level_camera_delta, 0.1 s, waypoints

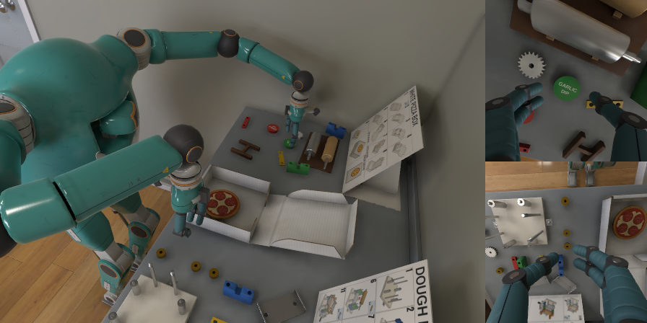R -77 598 426, 1 100 0, 34 0 94, 20, tips 0 -19 145, 12 18 146, -12 18 146. L 238 750 964, 1 100 1, -3 1 -100, 70, tips 0 45 146, 12 -43 147, -12 -43 146. Base. Camera 798, 4 68 73, 100 -7 0

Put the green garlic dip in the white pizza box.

R499500500500500500501t500500500i500500500m500500500 L500527499500500500500t500501500i500500500m500500500 B501500500
